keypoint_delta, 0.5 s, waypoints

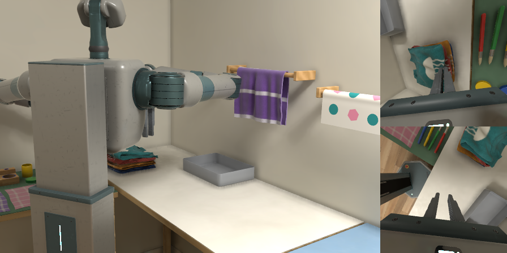R -177 395 1768, 0 100 -1, 56 1 83, 28. L -382 530 1986, 40 86 30, -69 50 -52, 4. Base. Camera 631, 0 20 98, 100 -1 0

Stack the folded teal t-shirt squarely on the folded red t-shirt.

R500500500 L495502498504498500498503496 B500500500
